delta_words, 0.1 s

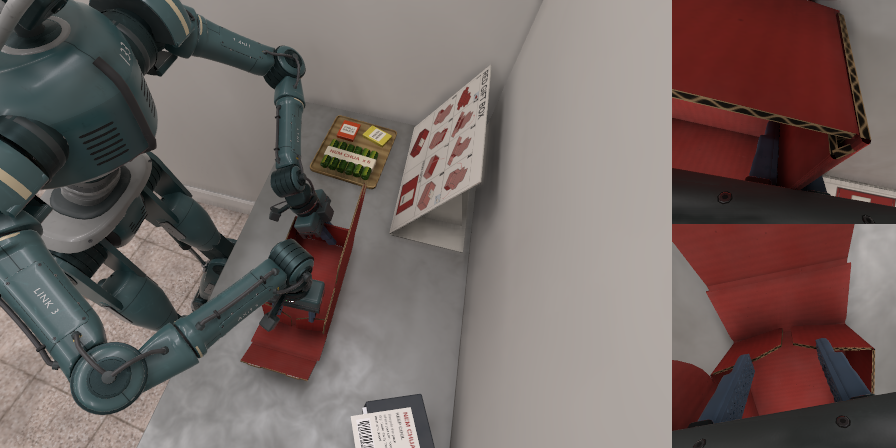R -44 826 349, 1 100 0, -98 1 22, 60. L 32 881 572, 49 86 -12, 23 1 97, 11. Base. Camera 1658, 4 82 57, 100 -5 0

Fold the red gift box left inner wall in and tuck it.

R left 1 down 6 tipleft 1 open 1 L down 18 tipaway 1 close 3
